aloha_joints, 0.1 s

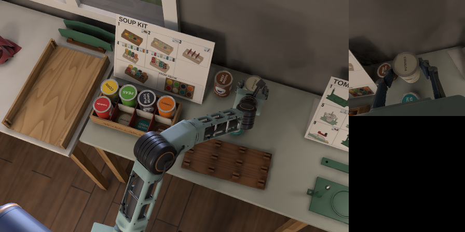R joints 7 41 -32 87 84 35 94, 724 -274 207, 74 -4 -67, -5 -100 0, 73. Torso joints 319. Camera -12 -242 1575, 37 15 -92, 26 -96 -6
[0.122, 0.710, -0.558, 1.525, 1.470, 0.615, 1.633, 0.53, 0.319]

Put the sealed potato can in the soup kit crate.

[0.067, 0.610, -0.551, 1.625, 1.445, 0.635, 1.587, 0.46, 0.320]
